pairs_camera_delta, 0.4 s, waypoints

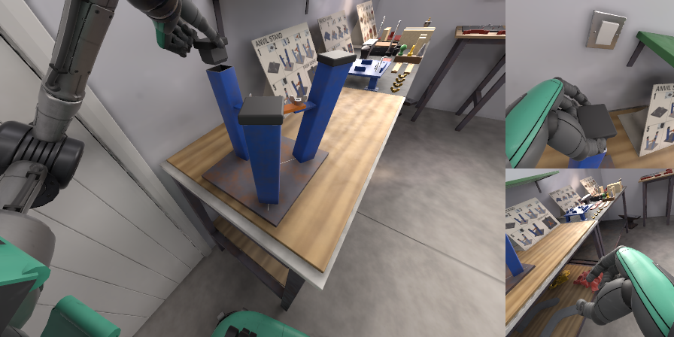R 463 121 111, -57 7 82, 55 -71 45, 18, tips 15 24 124, 15 70 125, 6 44 74, -10 40 66, -21 39 59. L -97 -275 367, 54 -1 84, 77 40 -49, 33, tips 15 -14 124, 15 -79 125, 7 -45 62, -11 -43 56, -22 -42 51. Base. Head 21 32. Camera 388, -9 -69 -71

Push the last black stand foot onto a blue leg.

R: position x=+0 y=+0 z=+0 thumb thumb_x=+0 thumb_y=+0 thumb_z=+0 index index_x=+0 index_y=+0 index_z=+0 middle middle_x=+0 middle_y=+1 middle_z=-1 ring ring_x=+0 ring_y=+0 ring_z=+0 little little_x=+0 little_y=+0 little_z=+0 | L: position x=+4 y=+4 z=+5 rotation rx=-0.1 ry=+0.0 rz=-0.7 grip=-15 thumb thumb_x=+2 thumb_y=-25 thumb_z=-5 index index_x=+2 index_y=+25 index_z=-5 middle middle_x=+0 middle_y=+0 middle_z=+0 ring ring_x=+0 ring_y=+0 ring_z=+0 little little_x=+0 little_y=+0 little_z=+0 | base forward=+0 left=+0 turn_left=+0.0
